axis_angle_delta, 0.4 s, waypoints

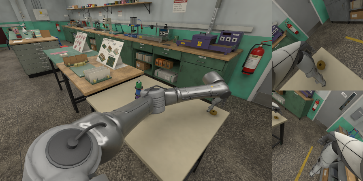R 578 -313 1107, 0 0 -100, 100 0 0, 104, tips 9 -10 133, 25 112 135, 7 113 135, -11 113 131. L 871 182 818, -1 -1 -100, -97 26 1, 73, tips 9 10 133, 16 -112 134, 7 -47 80, -11 -43 71. Base. Head 49 32. Camera 116 66 1310, 56 64 -53, 75 -66 0

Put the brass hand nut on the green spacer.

right position: 0.0 0.0 0.0; rotation: -0.10 -0.97 0.23 0.1
left position: 0.2 -0.2 -0.3; rotation: 0.86 -0.48 0.17 1.1; gripper: 7.3; thumb: 0.0 -0.1 0.0; index: 0.0 0.1 0.0; middle: 0.0 0.0 0.0; ring: 0.0 0.0 0.0
base: 0.0 0.0 0.0
head: -0.2 0.0
